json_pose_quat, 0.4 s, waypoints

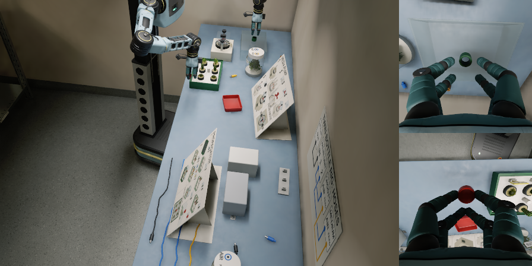R 321 -238 181, 0 0 -100, -25 97 0, 24, tips 19 -18 130, 19 22 131, -19 5 130, -19 -6 130. L 488 413 158, 0 0 -100, -32 95 0, 38, tips 19 27 132, 19 -26 131, -19 -27 131, -19 27 131. Base. Camera 990 -1766 1425, -26 65 -71, 92 39 2
{"right": {"position": [0.321, -0.238, 0.181], "rotation": [0.002, 0.125, -0.992, -0.002], "gripper": 0.024, "thumb": [0.019, -0.018, 0.130], "index": [0.019, 0.022, 0.131], "middle": [-0.019, 0.005, 0.130], "ring": [-0.019, -0.006, 0.130]}, "left": {"position": [0.488, 0.413, 0.158], "rotation": [0.001, 0.162, -0.987, 0.000], "gripper": 0.038, "thumb": [0.019, 0.027, 0.132], "index": [0.019, -0.026, 0.131], "middle": [-0.019, -0.027, 0.131], "ring": [-0.019, 0.027, 0.131]}, "base": [0.000, 0.000, 0.000]}

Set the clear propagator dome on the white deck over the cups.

{"right": {"gripper": 0.009, "thumb": [0.019, -0.008, 0.127], "index": [0.019, 0.005, 0.125], "middle": [-0.019, -0.008, 0.123], "ring": [-0.019, 0.008, 0.123]}, "left": {"position": [0.489, 0.413, 0.108], "rotation": [-0.001, 0.150, -0.989, -0.001], "thumb": [0.019, 0.028, 0.131], "index": [0.019, -0.027, 0.131], "middle": [-0.019, -0.028, 0.131]}}
